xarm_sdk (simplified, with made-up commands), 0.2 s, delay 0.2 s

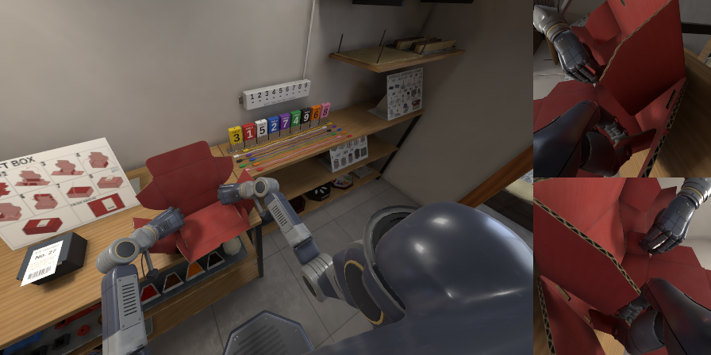R 594 -110 878, 75 -3 -66, 4 100 0, 0, tips 14 37 124, 21 48 125, 4 50 123, -13 50 122, -27 49 109. L 573 110 879, 75 8 -66, -11 99 0, 0, tips 15 -39 123, 21 -51 124, 8 -52 125, -13 -53 121, -28 -50 109. Base. Head -28 46. Camera 101 -38 1475, 61 -32 -72, -47 -88 0
right.set_servo_cartesian([594.0, -110.3, 878.3, -179.9, 48.7, 177.8])
right.set_gripper_position(0)
right.move_thumb(14.3, 36.8, 123.6)
right.move_index(21.1, 48.4, 125.0)
right.move_middle(4.3, 49.8, 123.1)
right.move_ring(-13.1, 49.6, 121.8)
right.move_little(-27.4, 49.2, 109.3)
left.set_servo_cartesian([573.2, 110.0, 879.1, -179.6, 48.5, -173.5])
left.set_gripper_position(0)
left.move_thumb(14.9, -39.3, 123.1)
left.move_index(21.0, -50.9, 123.9)
left.move_middle(8.0, -51.7, 124.8)
left.move_ring(-12.5, -53.3, 120.6)
left.move_little(-27.9, -49.8, 109.4)
base.move(0.0, 0.0, 0.0)
head.move(-27.8, 46.0)

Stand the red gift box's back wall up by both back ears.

right.set_servo_cartesian([604.4, -111.8, 873.2, -180.2, 47.9, 177.2])
right.move_thumb(18.9, 66.4, 109.0)
right.move_index(18.1, 28.5, 115.1)
right.move_middle(4.5, 46.0, 120.8)
right.move_ring(-11.0, 42.7, 118.9)
right.move_little(-27.3, 49.2, 109.3)
left.set_servo_cartesian([602.2, 111.4, 871.6, -180.1, 48.0, -175.1])
left.move_thumb(17.8, -66.5, 110.0)
left.move_index(19.5, -35.6, 116.2)
left.move_middle(4.9, -40.3, 118.6)
left.move_ring(-11.6, -51.3, 119.5)
left.move_little(-27.6, -50.6, 109.1)
base.move(-0.1, 0.2, 0.0)
